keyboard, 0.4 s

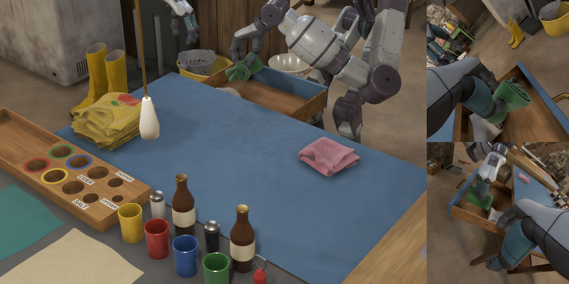R -138 919 2134, 0 100 0, 63 0 -78, 79, tips 21 8 153, 30 107 155, 6 107 155. L 90 996 2041, -11 98 -14, 76 -1 -65, 14, tips 21 -42 152, 30 -76 154, 6 -76 154. Base. Camera 1805, -2 55 84, 100 3 0

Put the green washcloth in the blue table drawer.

L> d2 f18 w7 x13
